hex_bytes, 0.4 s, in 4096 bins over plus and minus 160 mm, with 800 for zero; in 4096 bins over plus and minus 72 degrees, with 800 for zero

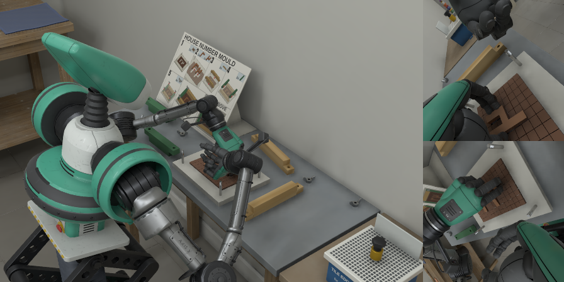R -17 921 1361, -74 -6 67, 18 94 29, 24, tips 15 27 124, 24 66 126, 6 66 125, -10 41 66, -21 39 60. L 60 1049 1451, 11 99 7, -58 1 81, 35, tips 16 -20 124, 24 -70 126, 7 -70 125, -10 -43 56, -22 -42 51. Base. Camera 1089, 0 55 84, 100 0 0

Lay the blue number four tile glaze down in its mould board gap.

800800800800800800BDF8008008008008008008008008008008008008008008007EC7FF799800800800C97800800800800800800800800800800800800800800800800800800
